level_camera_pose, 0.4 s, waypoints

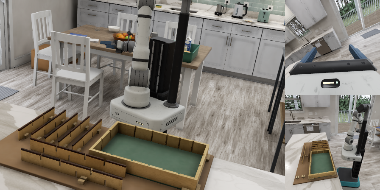R -174 571 2191, -97 7 25, 26 41 88, 110. Base. Camera 835, 4 38 93, 99 -11 0
R456643798403507525526541588110 B500500500

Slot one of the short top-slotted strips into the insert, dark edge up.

R457642796403507525525540588110 B501503553
